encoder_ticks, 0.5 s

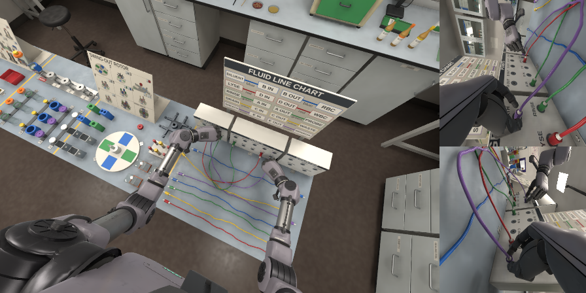R joints 7 -2 72 64 -41 -129, 546 -117 57, 74 3 -68, 16 96 22, 0, tips 9 37 123, 21 57 125, 5 45 63, -12 43 56, -28 40 51. L joints 5 9 86 65 -48 -115, 558 206 126, 74 -3 -67, -16 96 -22, 11, tips 15 -28 124, 22 -64 126, 5 -44 74, -11 -40 66, -27 -38 59. Torso joints 777. Base. Camera 211 23 925, 33 15 -93, 42 -91 0
2123,2020,2870,2772,1586,577,0,9,37,123,21,57,125,5,45,63,-12,43,56,-28,40,51,2103,2146,3025,2783,1505,734,11,15,-28,124,22,-64,126,5,-44,74,-11,-40,66,-27,-38,59,777,0,0,2048

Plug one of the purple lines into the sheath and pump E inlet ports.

2122,2021,2872,2774,1585,576,0,19,49,120,20,46,121,5,45,62,-12,43,56,-28,40,51,2103,2146,3025,2783,1505,734,10,15,-28,124,22,-64,126,5,-44,74,-11,-41,66,-27,-38,60,777,0,0,2048
